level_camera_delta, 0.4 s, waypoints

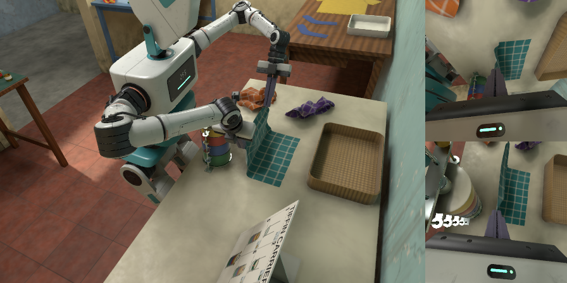R 58 707 773, 20 88 43, 91 0 -42, 2. L 181 707 1013, -20 87 -45, 91 -1 -42, 2. Base. Camera 855, -4 66 75, 100 6 0

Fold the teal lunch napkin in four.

R499502500500500500498 L499503501500500500498 B500500500
